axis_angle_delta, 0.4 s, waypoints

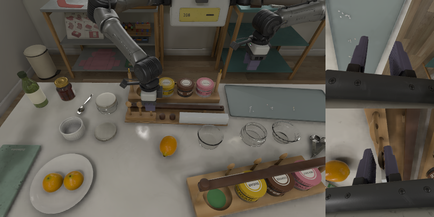R 609 -236 92, 0 0 -100, -100 4 0, 18. L 444 183 177, 0 0 -100, -100 1 0, 38. Base. Camera 1133 -179 646, -68 -1 -74, -1 100 -1

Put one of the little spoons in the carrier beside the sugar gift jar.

right position: 0.0 0.0 0.0; gripper: 0.0
base: 0.0 0.0 0.0
